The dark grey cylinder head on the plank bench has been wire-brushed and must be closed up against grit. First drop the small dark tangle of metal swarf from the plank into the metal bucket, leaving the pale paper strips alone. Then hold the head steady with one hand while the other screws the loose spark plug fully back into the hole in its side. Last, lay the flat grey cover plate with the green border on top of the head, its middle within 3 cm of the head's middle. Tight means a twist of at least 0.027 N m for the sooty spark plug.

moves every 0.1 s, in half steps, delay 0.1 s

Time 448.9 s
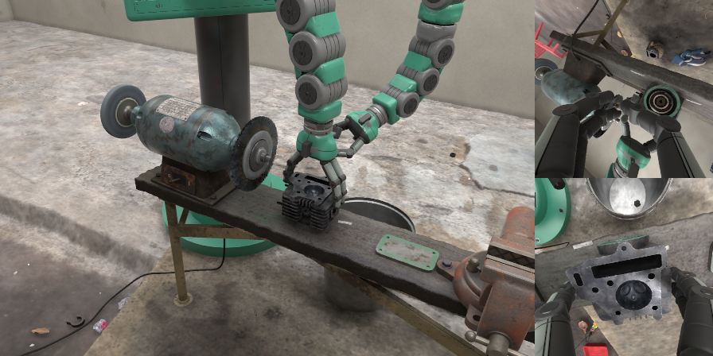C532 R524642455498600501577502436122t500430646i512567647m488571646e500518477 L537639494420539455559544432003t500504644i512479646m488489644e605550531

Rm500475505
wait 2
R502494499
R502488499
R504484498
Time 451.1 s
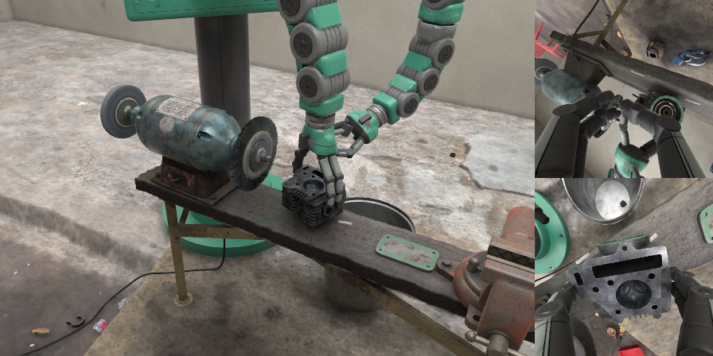C532 R525638454499600503539503408121t500430646i512567647m488570646e501515477 L537639494420539455559544432003t500504644i512479646m488489644e605550531

R505490496500572500500
R505490496499574498500
R504492498500574500500
R501492497498574501500
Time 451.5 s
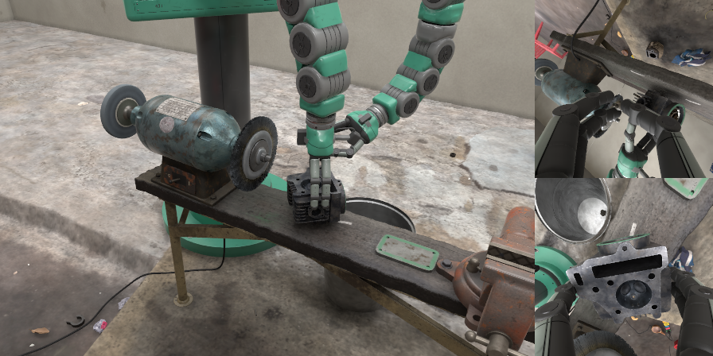C532 R525637453501600503488503401121t500430646i512567647m488570646e502514477 L537639494420539455559544432003t500504644i512479646m488489644e605550531

R498492496498574501500
R499492498498574501500
R499492498500574500500
R498492501500574500500
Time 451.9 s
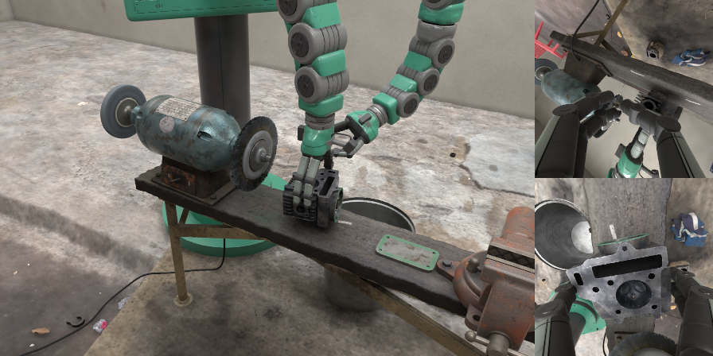C532 R525637453501600502439503421121t500430646i512567647m488570646e502514477 L537639494420539455559544432003t500504644i512479646m488489644e605550531

R496492502500574500500
R496492502500574500500
R498492501500574500500
R496492502498574501500
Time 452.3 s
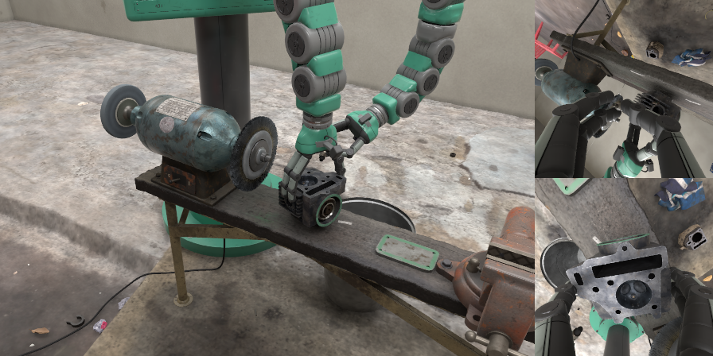C532 R524637453503600501407503463121t500430646i512567647m488570646e501513478 L537639494420539455559544432003t500504644i512479646m488489644e605550531

R499492503498574501500
R496492502500574500500
R499492503500570500500
R497494503501566502500
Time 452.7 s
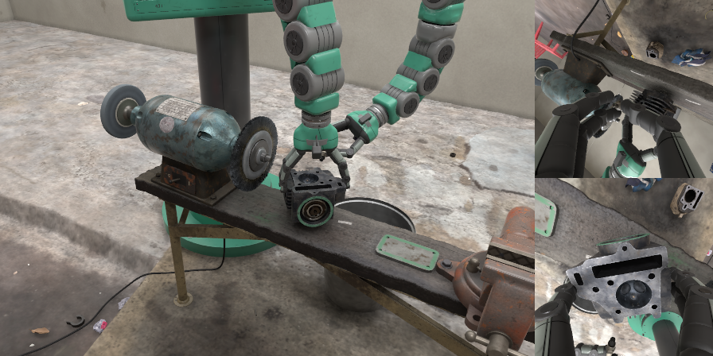C532 R524637453503600499401503514121t500430646i512567647m488570646e501513479 L537639494420539455559544432003t500504644i512479646m488489644e605550531

R500496504501550502500
R499500503500534500500
R500504500500518500500t500526505i500476504
R500508500
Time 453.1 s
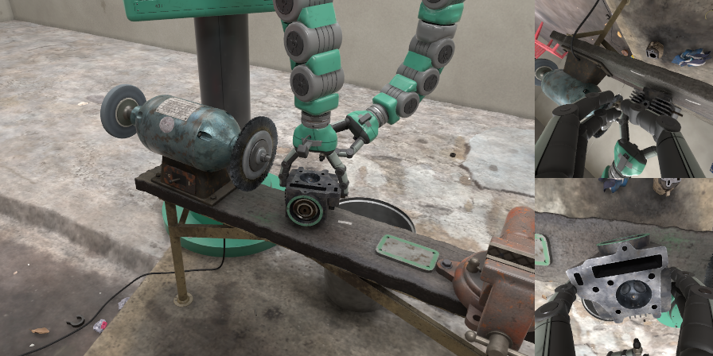C532 R524638454502600499409502540121t500430646i512567647m488570646e502514480 L537639494420539455559544432003t500504644i512479646m488489644e605550531

R500510500
R502508499
R501502497
hold
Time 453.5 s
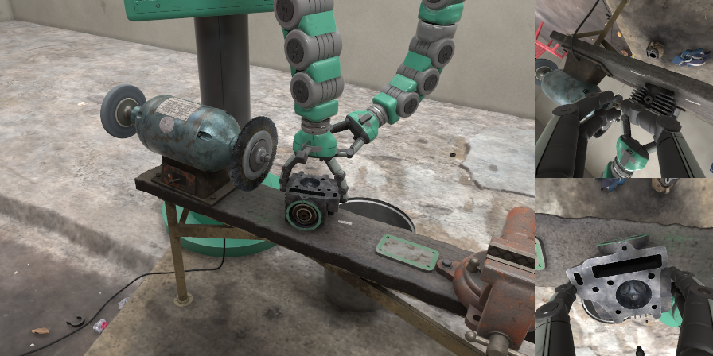C532 R524641454502600499409502541121t500430646i512567647m488570646e503517480 L537639494420539455559544432003t500504644i512479646m488489644e605550531

R500496500
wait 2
R498496501 L494514487497500499500
L488528475497500497500
L482536466497500497500
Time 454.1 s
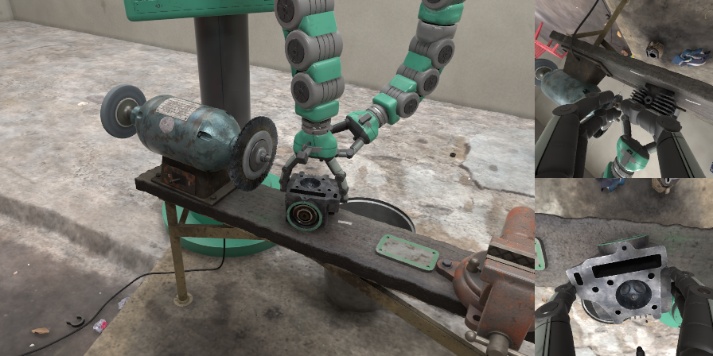C532 R524641454502600499409502540121t500430646i512566647m488570646e503517480 L536641493420539454560543432003t500504644i512479646m488489644e604553530

L482536462497498497500
L485532463497498497500
L487524466497498497500
L489514472
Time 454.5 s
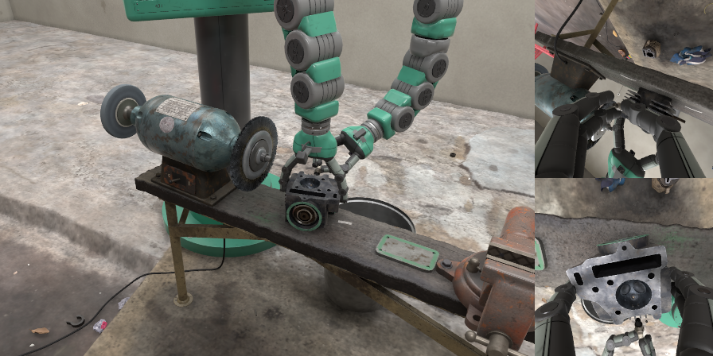C532 R524641454502600499409502541121t500430646i512566647m488570646e503517480 L533648485421539453560540431003t500504644i512479646m488489644e600560526

L493506475
L494502477
L495502480
L497500488
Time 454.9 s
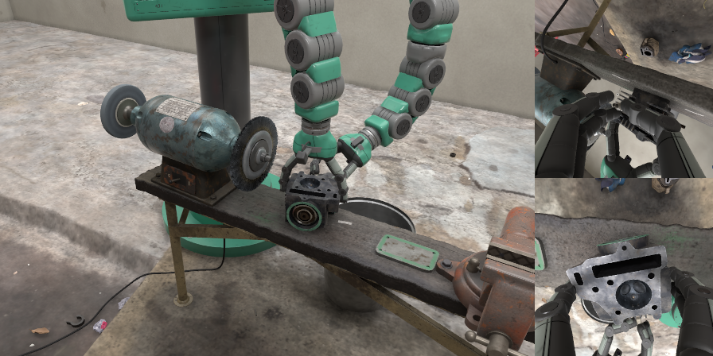C532 R524641454502600499409502541121t500430646i512566647m488570646e503517479 L531649480421539453561539431003t500504644i512479646m488489644e597561523

L497500495
hold
hold
hold
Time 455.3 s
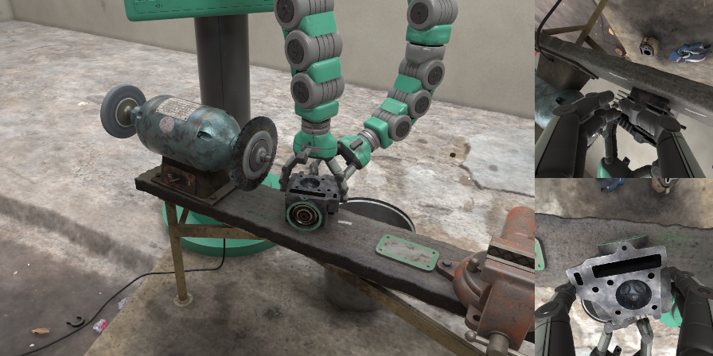C532 R524641454502600499409502541121t500430646i512566647m488570646e503517479 L531650479421539453561539431003t500504644i512479646m488489644e597561523

L502498499
L501498497
L498498496
L498500496
L498500496
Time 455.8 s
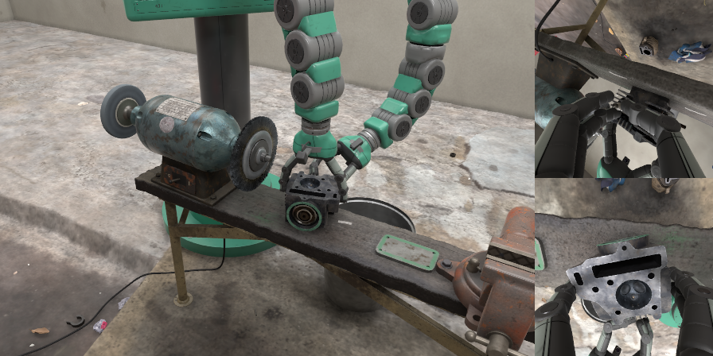C532 R524641454502600499409502541121t500430646i512566647m488570646e503517479 L531649478421539453561539431003t500504644i512479646m488489644e596561523

L498500496
R500496500499500498500 L497500495
L497500495
hold
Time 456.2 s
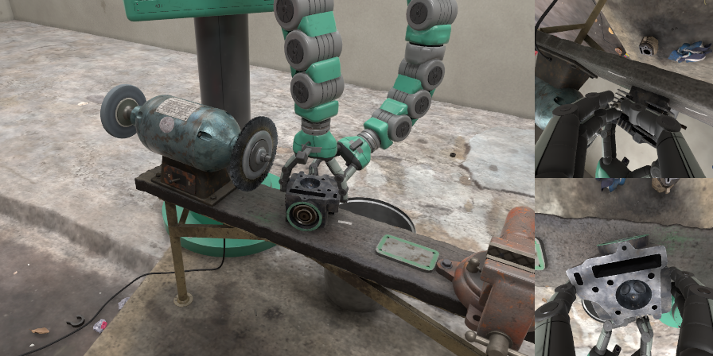C532 R524641454502600499409502541121t500430646i512566647m488570646e502517479 L530649477421539453561539431003t500504644i512479646m488489644e596561522

hold
hold
L501500497
hold
L498500496
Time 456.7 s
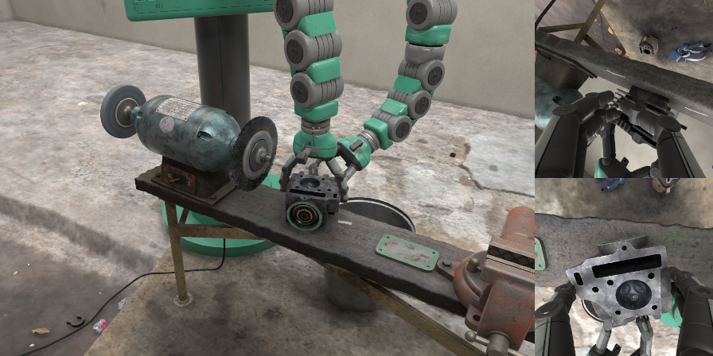C532 R524641454502600499409502541121t500430646i512566647m488570646e502517479 L530649477421539453561539431003t500504644i512479646m488489644e596561522

L498498496
L498500496
hold
hold
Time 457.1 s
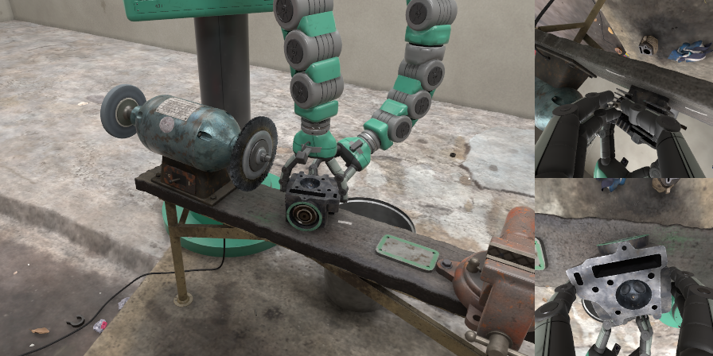C532 R524641454502600499409502540121t500430646i512566647m488570646e502517479 L530650476421539453561539431002t500504643i512479646m488489644e596561522

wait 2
L499498498496500491500
L499496498494500483500
L497494499492500473500
L499496498491500467500
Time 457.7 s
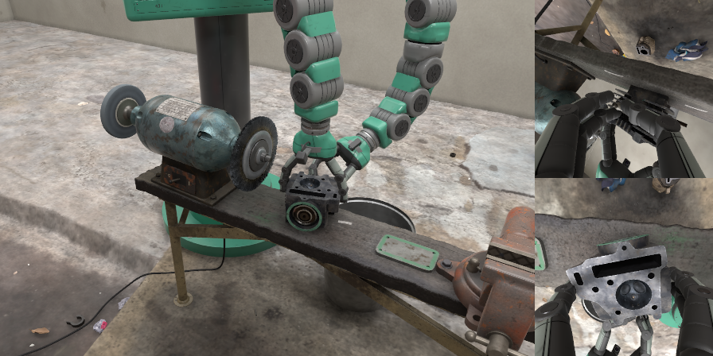C532 R524641454502600499409502540121t500430646i512566647m488570646e502517479 L530649476424544451564533430002t500504643i512479646m488489643e593555520

L497496499491500460500
L499496498491500460500
L496496500490500458500
L499496498488500459500
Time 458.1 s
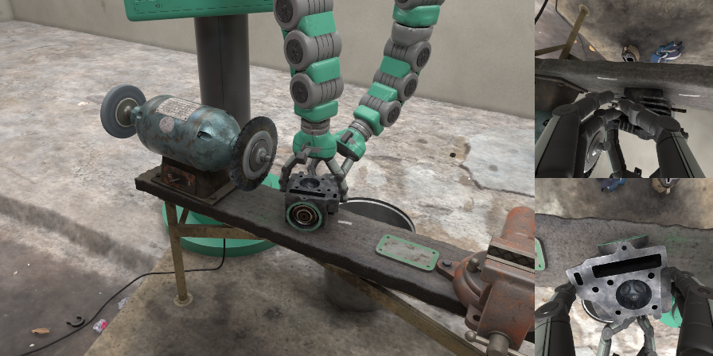C532 R524641454502600499408502540121t500430646i512566647m488570646e502517479 L530649476438559447570510429002t500503643i512479646m488489643e580544514

L496496500488502459500
L497496499491500460500
L496496500491500460500
L496498500491500460500e399480476
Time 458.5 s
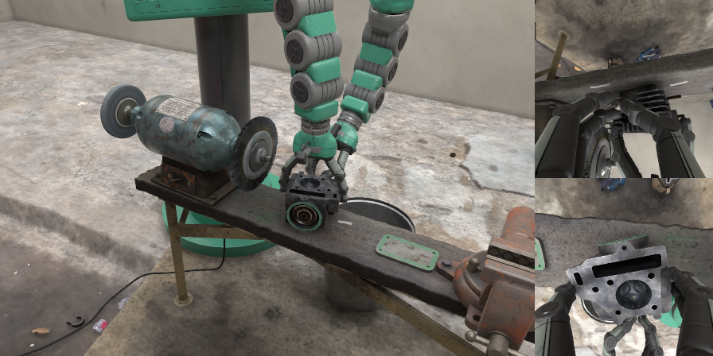C532 R524641454502600499408502540121t500430646i512566647m488570646e502517479 L530648476456569443569485429002t500503643i512479646m488489643e561536508

L496500500489500461500e399488480
L497498499490500463500
L498498501491500467500
L498500501495500474500
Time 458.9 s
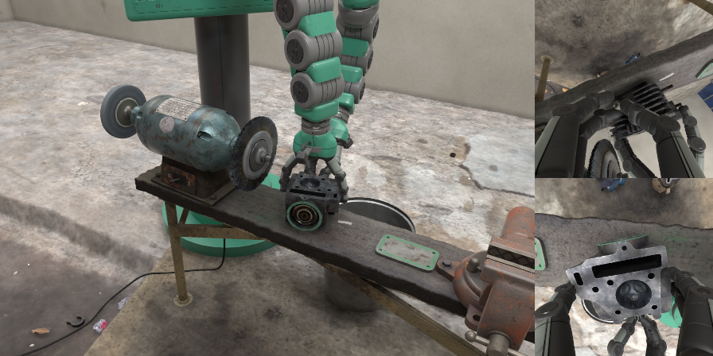C532 R524641454502600499409502540121t500430646i512566647m488570647e503517479 L530648477475574438562463431002t500503643i512479646m488489643e541534505

L499500503495500485500
L500500504
hold
L502502504
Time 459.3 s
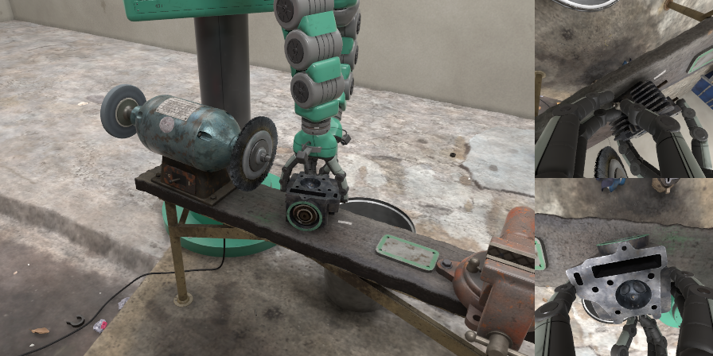C532 R524641454502600499409502541121t500429646i512566647m488570647e503517480 L530647477482574435558455432002t500503643i512479646m488489643e536535505

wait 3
Lt500496498m500506498
Lt500499500m500501500
Lt500501500i500499500m500499500
Lt500501500i500498500m500498500
Lt500502499i500497500m500498500
Lt500502499i500496500m500497500
Lt500503499i500498500m500496500
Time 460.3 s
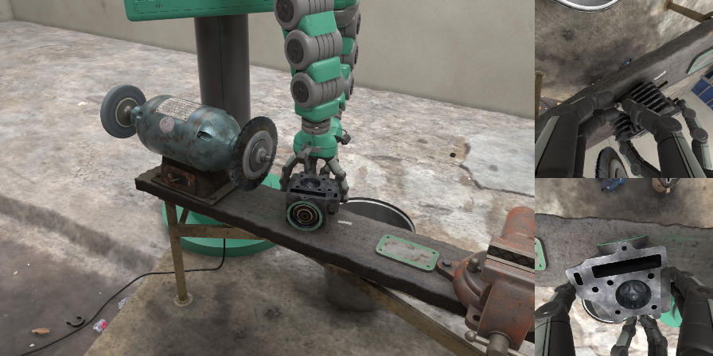C532 R524641454502600499409502541121t500429646i512566647m488570647e503517480 L530648477482574436558455432007t500506644i512477646m488487644e536535505

Lt500502500i500501500
hold
Li500504500
L498500501494494507500t500504501i500504500m500499501
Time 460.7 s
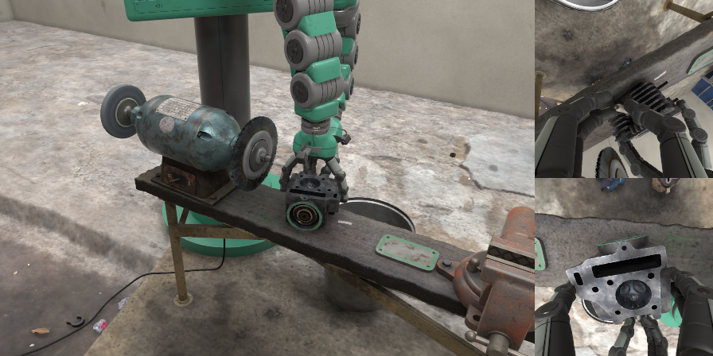C532 R524641454502600499409502541121t500429646i512566647m488570647e503517479 L530648477482574436558455432011t500509643i512477646m488483644e536535505

L498504501487486519500t500509501i500504500
L497508503480472538500t500509501i500503500m500499502
L496508502478460557500t500507501
L494510505480450575500
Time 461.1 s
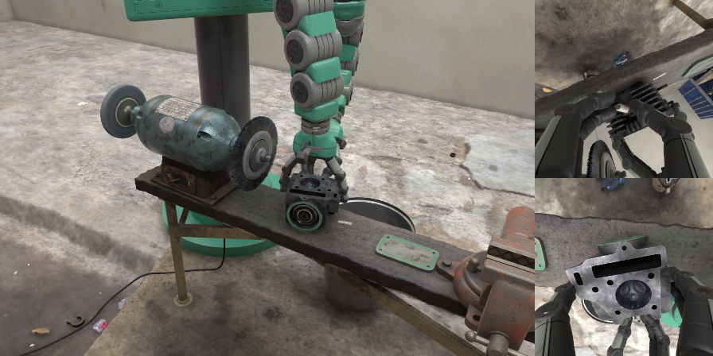C532 R524641454502600499409502541121t500429646i512566647m488570647e502517479 L529649477478562424579465449019t500518645i512481646m488482646e546546509

L495508503482448590500m500500501
L494508505488448603500
L496504502494450611500
L496500500502456614500
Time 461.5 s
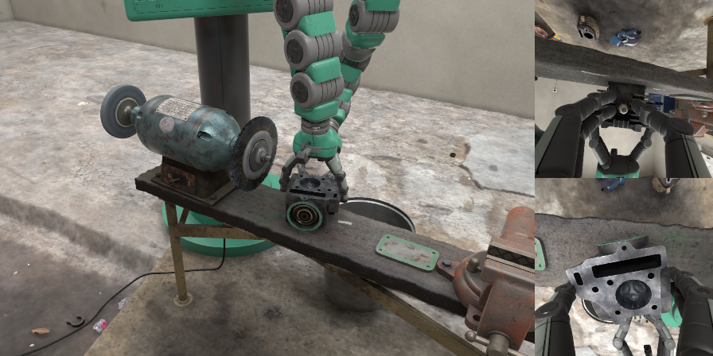C532 R524641454502600499409502541121t500429646i512566647m488570647e502517479 L528649477475538411596525484020t500519645i512481646m488482647e564566521

L496500502506462614500
L497496499512464613500
L496496500522466611500
L498494501529470610500
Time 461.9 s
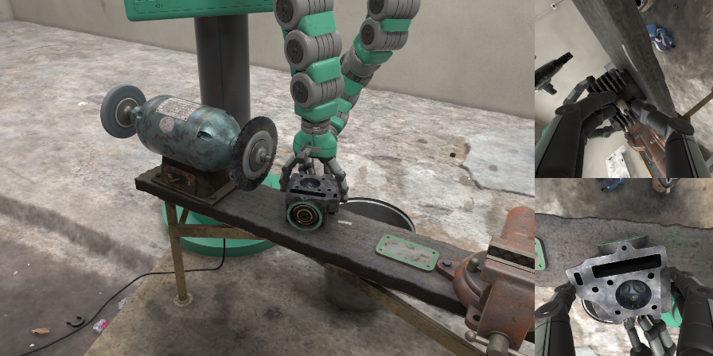C532 R524641454502600499409502541121t500429646i512566647m488570647e502517479 L527649477474526407549586511020t500519645i512481646m488482647e570575527

L499494498530470609500
L499494498530470609500
L499494498530470609500
L502496499530468609500
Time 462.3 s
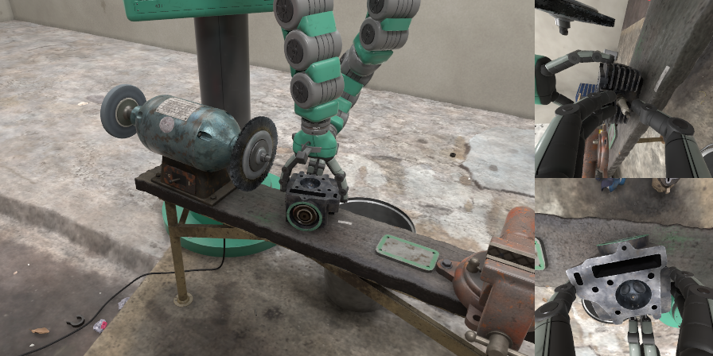C532 R524641454502600499409502541121t500429646i512566647m488570647e503517479 L527648477474526407472590533020t500519645i512481646m488482647e571574526

L504496498530468609500
L504496498530470609500
L505498497530470607500
L505500497530470609500
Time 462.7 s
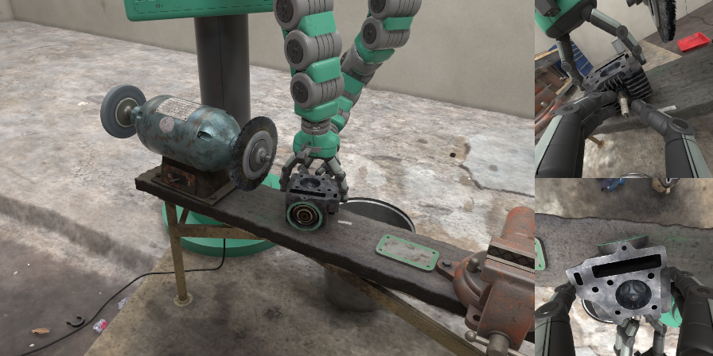C532 R524641454502600499409502541121t500429646i512566647m488570647e502517479 L528647477474526407413535534020t500519645i512481646m488482647e571573526

L505500497530468609500
L505500497530468609500
L504500498530470609500
L506502499530470609500
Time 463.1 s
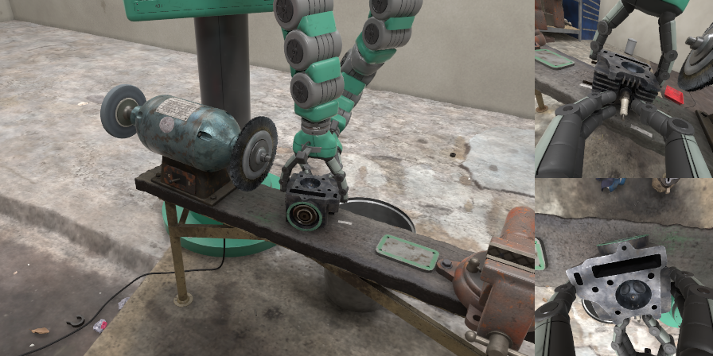C532 R524641454502600499409502541121t500429646i512566647m488570647e502517479 L529647476474526407411457513020t500519645i512481646m488482647e573573526

L504504500530470609500
L503506501530470607500
L501506502530470609500
L501504502524476586500
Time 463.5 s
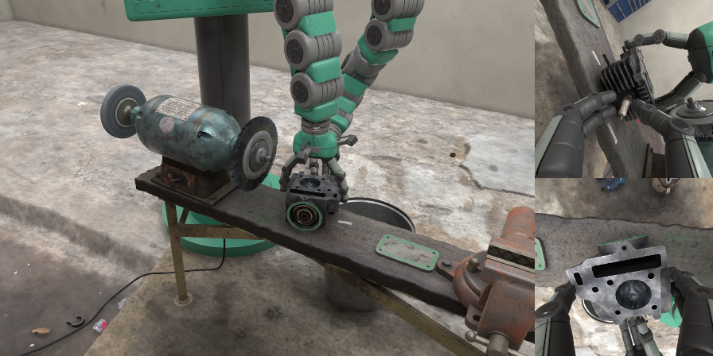C532 R524641454502600499409502541121t500429646i512566647m488570647e502517479 L530648476474525407466407484020t500519645i512481646m488482647e574575527

L501502502514486544500
L500500500504496514500
L500500500501500502500
hold
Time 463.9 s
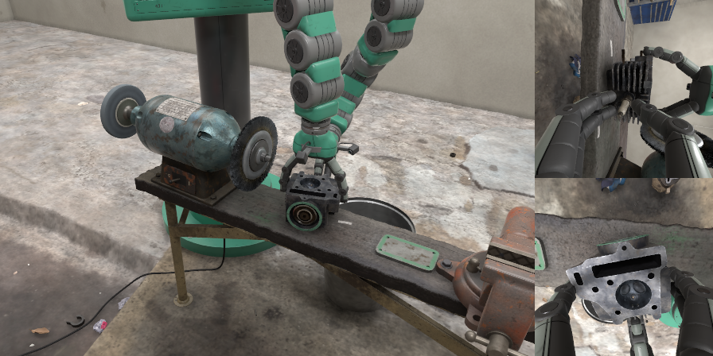C532 R524641454502600499409502541121t500429646i512566647m488570647e502517479 L530648476474526407487404477020t500519645i512481646m488482647e574575527

Lt500496500i500504500m500505500
hold
Lt500496500i500504500m500505500
Rm500477504 Lt500496500i500504500m500505500
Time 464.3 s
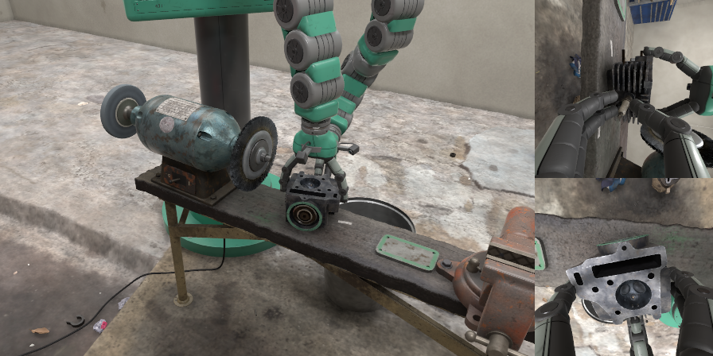C532 R524641454502600499409502541121t500429646i512566647m488570647e503517479 L530648476474526407486404477013t500515645i512485646m488486647e574575527

Lt500496500i500504500m500505500
Lt500496500i500504500m500505500
Lt500496500i500504500m500506499
Lt500496500i500504500m500500499
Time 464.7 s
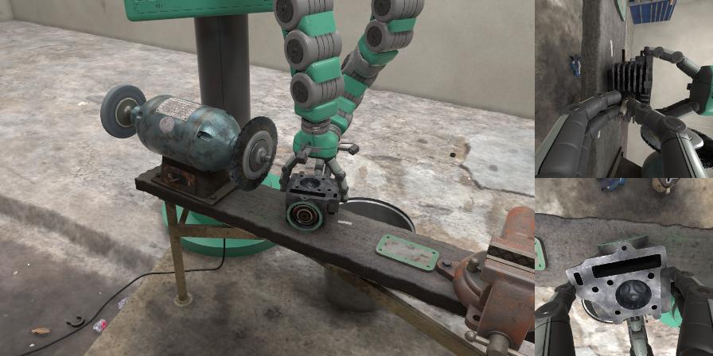C532 R524641454502600499409502541121t500429646i512566647m488570647e503517479 L530648476474526407486404477004t500511645i512489646m488490647e574575527

Lt500501500i500504500
Li500504500
Li500504500m500501500
Lt500493497i500503498m500505498
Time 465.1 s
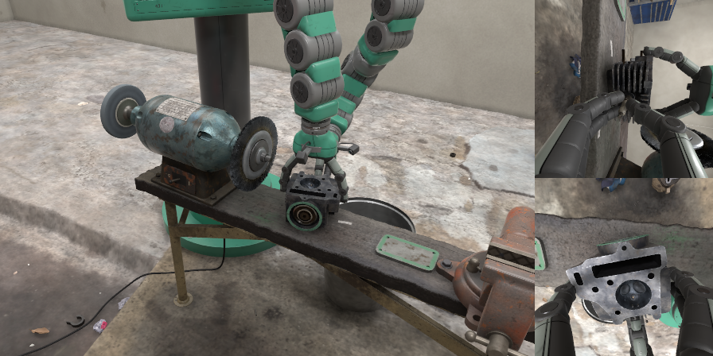C532 R524641454502600499409502541121t500429646i512566647m488570647e503517479 L530648476474526407486404477003t500512645i512494646m488489647e574575527

Lt500487495i500507496m500510496
Lt500491497i500503498m500507497
L500498500493506475500t500494498
L498496501482518431500t500494498i500501500m500508497
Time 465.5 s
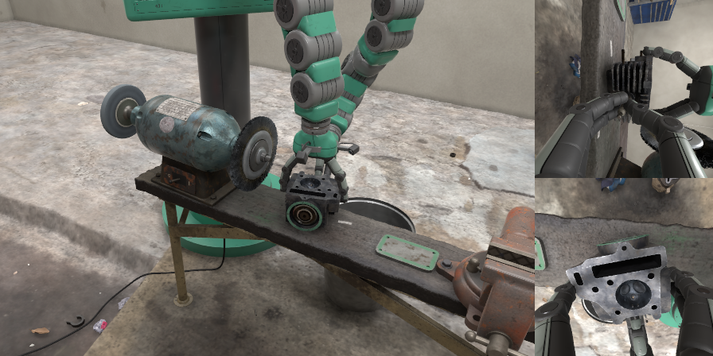C532 R524641454502600499409502541121t500429646i512566647m488570647e503517479 L530648476474526407481404479000t500508644i512497644m488490646e574574527

L497496499473528398500t500493497
L497496499467532385500t500494497
L496496500466534383500t500492497i500503499m500509497
L494496501468534383500t500490496i500504498m500511496
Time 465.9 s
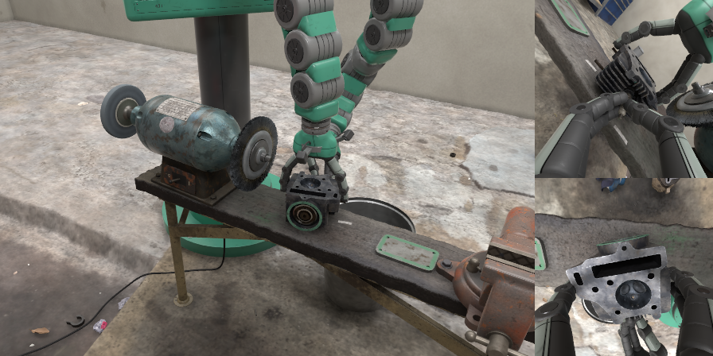C532 R524641454502600499409502541121t500429646i512566647m488570647e503517479 L529647476474525407418444507000t500508644i512497644m488490646e573574526

L495498503468532383500t500489495i500505498m500512495
L496500502468532383500t500487494i500506497m500514494
L496502502466532383500t500486492i500507496m500515493
L494502501466534383500t500485492i500507496m500515493
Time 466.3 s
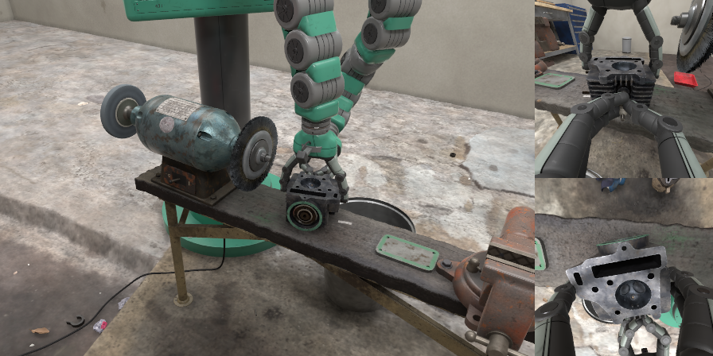C532 R524641454502600499409502541121t500429646i512566647m488569647e503517479 L528647476474526407409526532000t500507644i512499644m488491646e571573526

L496504502468532383500t500484492i500508497m500516493
L496504502468532383500t500487493i500505497m500514494
L498506501469532384500t500485492i500506497m500515494
L499506503469534384500t500486493m500513495
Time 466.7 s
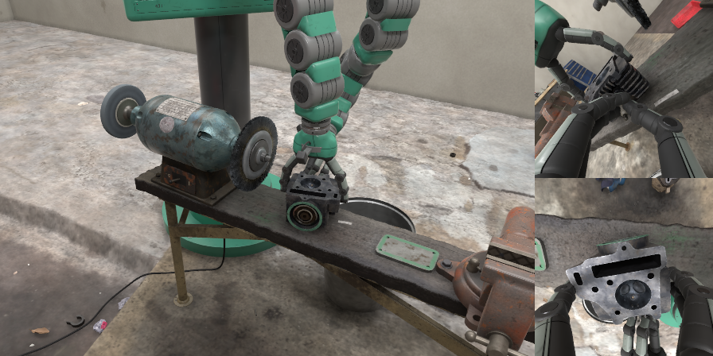C532 R524641454502600499409502541121t500429646i512566647m488569647e503517479 L527648477475526407467588533000t500507645i512500643m488491646e570574526

L501506502468534383500t500488494i500503498m500511495
L503506501468532383500t500486493i500505498m500513495
L503504501468532383500t500483491i500506497m500514494
L504504500468534383500t500482490
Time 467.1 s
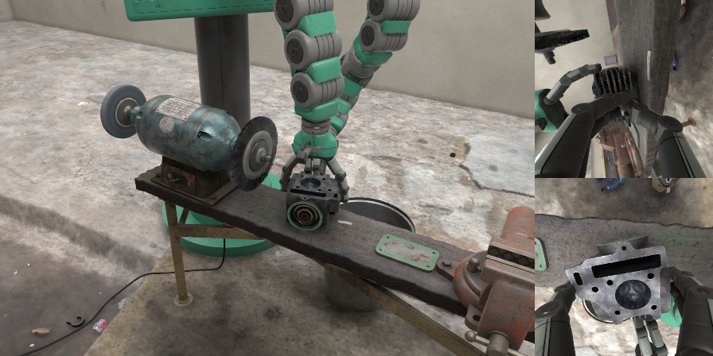C532 R524641454502600499409503541121t500429646i512566647m488569647e502517479 L527649477475526407550586510000t500508645i512500643m488491645e571576528

L505504497468534383500i500506497
L505502497468532383500
L505500497468532383500
L507500497468532383500
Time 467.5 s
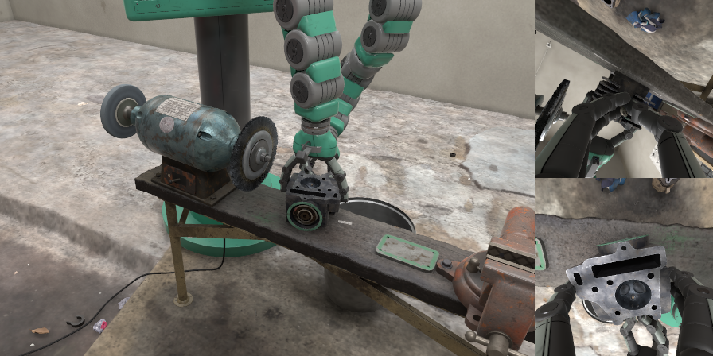C532 R524641454502600499409502541121t500429646i512566647m488569647e502517479 L528650477474525407596521479000t500508645i512501643m488491645e572576529

L507500497468532383500
L505498497468532383500
L503498497475526408500
L501498497488514450500
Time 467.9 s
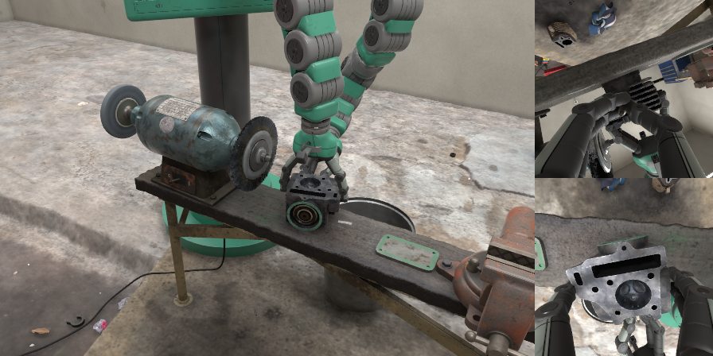C532 R524641454502600499409502541121t500429646i512566647m488569647e502517479 L529649477474525407575444464000t500507644i512500643m488490646e573576529

hold
hold
hold
Lt500492496i500503498m500508497
Lt500499500i500501500m500501500
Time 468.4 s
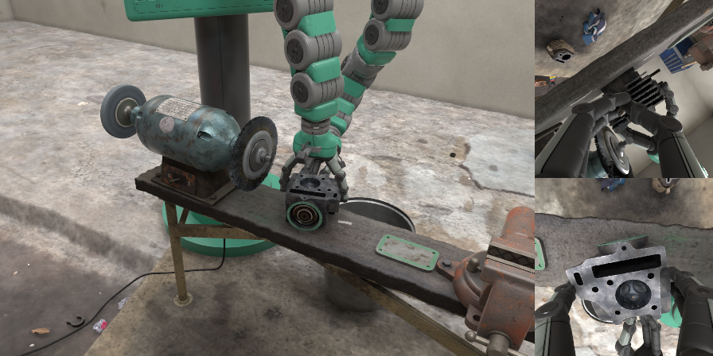C532 R524641454502600499409502540121t500429646i512566647m488569647e503517479 L529649477474526407570439464000t500507644i512500643m488490646e573575529

Lt500501500i500499500m500499500
Lt500502500i500498500m500499500
Li500498500m500498500
Lt500502500i500497500m500498500
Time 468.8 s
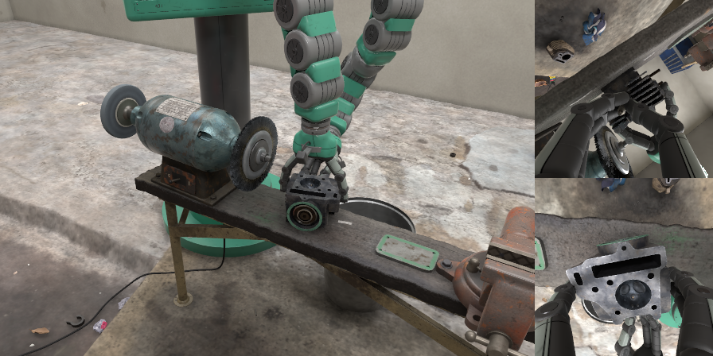C532 R524641454502600499409502540121t500429646i512566647m488569647e503517479 L529649476474526407570439464000t500509645i512499644m488488647e573575528

Lt500510500i500487502m500491500
Lt500512500i500486502m500493500
Lt500509500i500488502m500496500
Lt500503500i500493501
